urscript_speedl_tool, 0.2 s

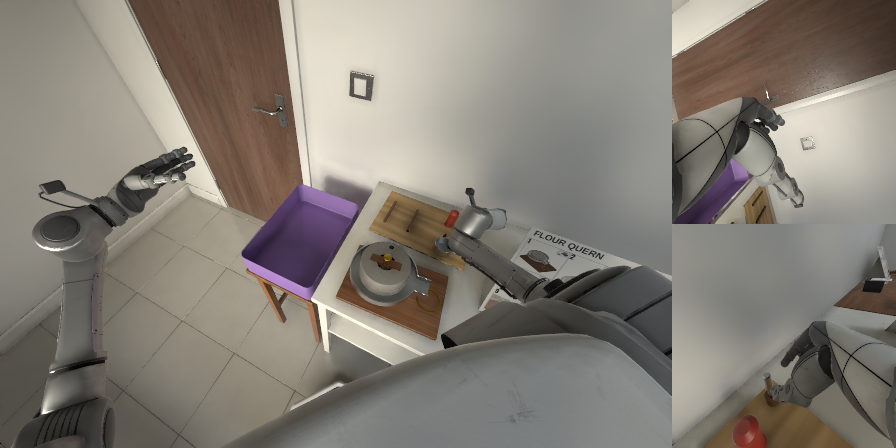R 510 709 586, 9 77 63, 100 -6 -7, 20, tips 14 26 135, 16 76 135, 7 47 80, -11 43 71. L -340 369 453, 90 -17 40, 34 -29 -90, 104, tips 9 10 133, 25 -112 135, 7 -113 135, -11 -113 131. Camera 815, 0 79 61, 100 0 0

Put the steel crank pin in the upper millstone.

speedl(in_tool([0.000, -0.006, 0.056, 0.02, 0.02, 0.02]), a=5) # right
rq_move(216) # right
set_thumb([0.002, 0.019, -0.003]) # right
set_index([0.003, -0.018, -0.002]) # right
set_middle([0.000, 0.000, 0.000]) # right
set_ring([0.000, 0.000, 0.000]) # right
speedl(in_tool([0.000, 0.000, 0.001, 0.00, 0.00, 0.00]), a=5) # left
rq_move(0) # left
set_thumb([0.000, 0.000, 0.000]) # left
set_index([0.000, 0.000, 0.000]) # left
set_middle([0.000, 0.000, 0.000]) # left
set_ring([0.000, 0.000, 0.000]) # left
